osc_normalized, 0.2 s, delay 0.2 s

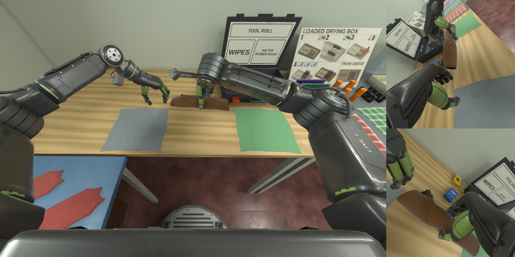R 556 -33 126, 5 -1 -100, 100 -2 5, 37, tips 16 0 124, 22 52 126, 4 51 126, -13 49 122, -28 70 109. L 558 160 106, 0 -1 -100, -26 97 -1, 49, tips 15 -15 125, 21 -79 126, 4 -79 125, -13 -80 121, -28 -82 109. Base. Head 0 52. Camera 98 2 504, 61 0 -79, 0 -100 0

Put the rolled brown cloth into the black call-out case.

[0.010, -0.007, -0.006, 0.002, 0.003, 0.000, 0.54, 0.000, 0.000, 0.000, 0.000, 0.000, 0.000, 0.000, 0.000, 0.000, 0.000, 0.000, 0.000, 0.000, 0.000, 0.000, 0.010, -0.007, -0.005, 0.000, 0.000, 0.000, -0.02, 0.000, 0.000, 0.000, 0.000, 0.000, 0.000, 0.000, 0.000, 0.000, 0.000, 0.000, 0.000, 0.000, 0.000, 0.000, 0.219, -0.103, -0.005, 0.000, 0.000]
